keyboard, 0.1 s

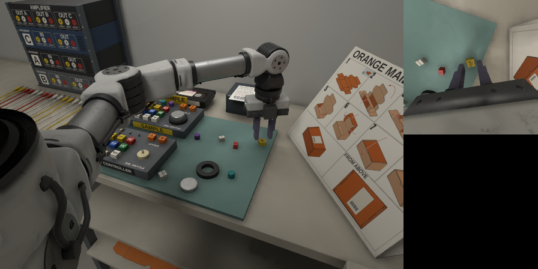R 160 445 632, 0 100 0, 100 0 7, 29. Base. Camera 470, -2 57 82, 100 4 0

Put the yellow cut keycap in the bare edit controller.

> f4
